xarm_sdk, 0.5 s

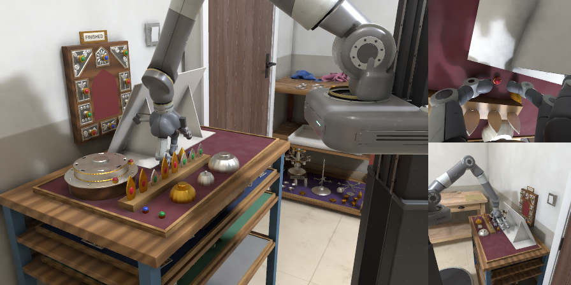R 543 -249 32, -4 -20 -98, -19 -96 20, 26, tips 0 -26 158, 30 125 157, 0 23 160, -30 125 157. Base. Camera 380 871 486, 2 -94 -34, -100 -2 0
arm.set_servo_cartesian([542.6, -248.8, 32.1, 168.2, -0.1, -11.3])
arm.set_gripper_position(144)
arm.move_thumb(0.0, -25.9, 158.0)
arm.move_index(30.3, 124.8, 156.8)
arm.move_middle(0.0, 23.3, 159.9)
arm.move_ring(-30.3, 124.8, 156.8)
base.move(0.0, 0.0, 0.0)

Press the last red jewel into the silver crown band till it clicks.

arm.set_servo_cartesian([543.0, -248.9, 20.3, 167.9, 0.0, -11.0])
arm.set_gripper_position(147)
arm.move_thumb(0.0, -26.2, 158.0)
arm.move_index(30.3, 124.9, 156.7)
arm.move_middle(0.0, 23.4, 159.8)
arm.move_ring(-30.3, 124.9, 156.8)
